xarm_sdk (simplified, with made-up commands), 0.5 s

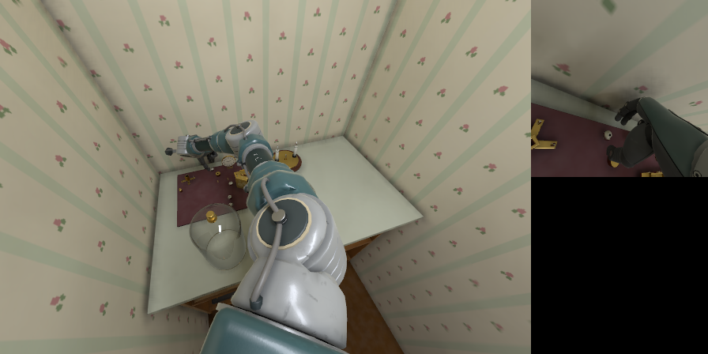R 540 -607 56, -17 -4 -99, 27 -96 -1, 46, tips 15 17 124, 23 77 125, 6 77 125, -10 40 66, -21 39 60. Base. Head -73 49. Camera 77 -81 693, 20 -63 -75, -95 -30 0
arm.set_servo_cartesian([539.6, -607.1, 55.7, -179.4, 9.7, 15.6])
arm.set_gripper_position(405)
arm.move_thumb(15.0, 16.6, 124.2)
arm.move_index(23.4, 77.2, 125.0)
arm.move_middle(6.2, 77.5, 125.3)
arm.move_ring(-9.8, 40.2, 66.3)
arm.move_little(-21.3, 39.0, 59.9)
base.move(0.0, 0.0, 0.0)
head.move(-72.5, 48.7)

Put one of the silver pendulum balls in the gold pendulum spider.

arm.set_servo_cartesian([537.9, -606.6, 31.1, -179.4, 9.7, 15.6])
arm.set_gripper_position(301)
arm.move_thumb(15.0, 23.1, 124.2)
arm.move_index(23.4, 71.4, 125.0)
arm.move_middle(6.2, 70.2, 125.3)
arm.move_little(-21.4, 39.0, 59.7)
